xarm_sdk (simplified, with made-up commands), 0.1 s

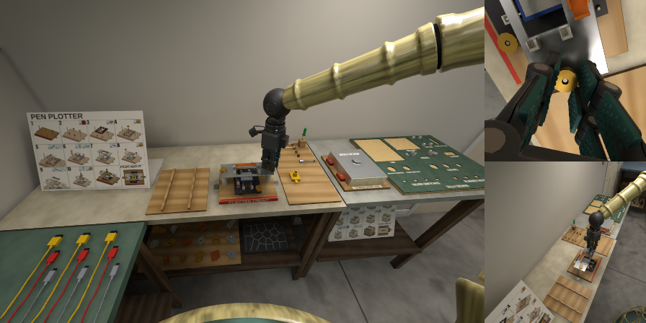R 662 -136 109, 0 0 -100, 83 -56 0, 20. Base. Head -3 39. Camera 135 -5 550, 78 -4 -63, -5 -100 0
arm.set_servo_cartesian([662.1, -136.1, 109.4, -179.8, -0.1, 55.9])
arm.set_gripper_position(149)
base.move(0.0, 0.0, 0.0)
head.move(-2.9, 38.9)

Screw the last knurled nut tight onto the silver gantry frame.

arm.set_servo_cartesian([662.2, -136.5, 109.2, -180.0, 0.1, 28.9])
arm.set_gripper_position(0)
base.move(0.0, 0.1, 0.0)
